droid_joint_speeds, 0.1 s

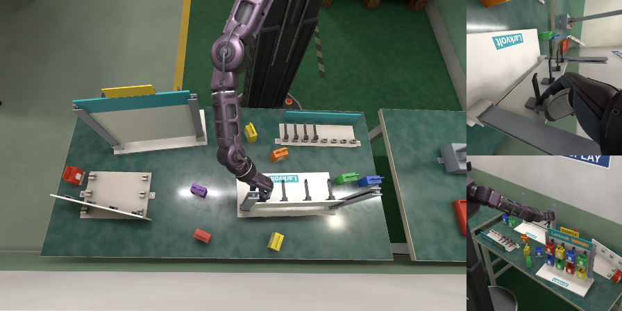R joints 37 43 -52 40 -48 39 32, 571 -354 153, 65 -16 -74, 20 98 -3, 3, tips 14 29 104, 14 51 106, 5 38 52, -9 36 47, -19 35 43. Torso joints 823. Base. Camera 659 -509 920, -32 14 -94, 30 95 4

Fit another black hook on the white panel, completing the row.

[0.00, -0.01, 0.00, -0.01, 0.00, 0.00, -0.01, 1.00, -0.011, -0.200, 0.083, -0.027, 0.201, 0.096, 0.000, 0.000, 0.000, 0.000, 0.000, 0.000, 0.000, 0.000, 0.000, 0.000, 0.000, 0.000, 0.00]
